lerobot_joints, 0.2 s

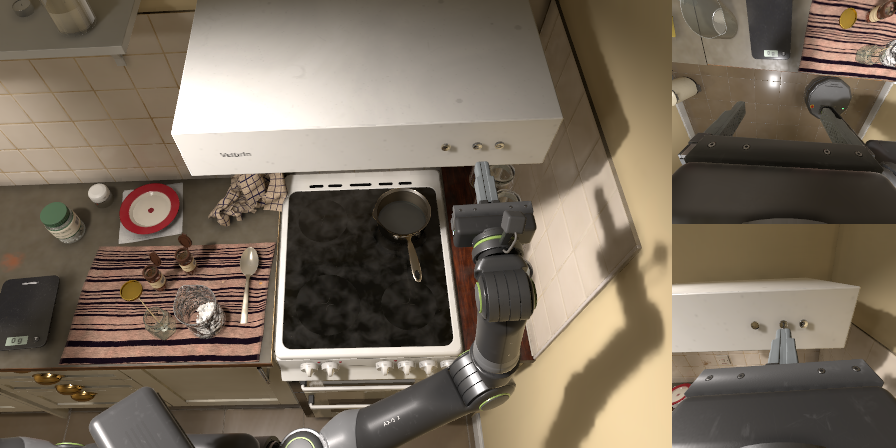R joints 87 84 82 71 -84 4, 467 -531 1613, 100 0 0, 0 -100 5, 0. L joints -7 137 69 137 -99 -16, 394 562 1320, 0 0 -100, 0 -100 0, 110. Torso joints 717. Camera -21 -336 2293, 51 4 -86, -1 -100 -5
{"right_j1.pos": 86.5, "right_j2.pos": 84.4, "right_j3.pos": 82.2, "right_j4.pos": 70.8, "right_j5.pos": -83.9, "right_j6.pos": 3.9, "right_grip.pos": 0, "left_j1.pos": -7.0, "left_j2.pos": 137.4, "left_j3.pos": 69.2, "left_j4.pos": 137.4, "left_j5.pos": -98.5, "left_j6.pos": -15.7, "left_grip.pos": 100, "t1.pos": 717.1}

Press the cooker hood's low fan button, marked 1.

{"right_j1.pos": 87.7, "right_j2.pos": 81.1, "right_j3.pos": 80.3, "right_j4.pos": 67.4, "right_j5.pos": -83.9, "right_j6.pos": 2.3, "right_grip.pos": 0, "left_j1.pos": -6.7, "left_j2.pos": 137.3, "left_j3.pos": 69.4, "left_j4.pos": 137.2, "left_j5.pos": -98.7, "left_j6.pos": -15.6, "left_grip.pos": 100, "t1.pos": 717.1}
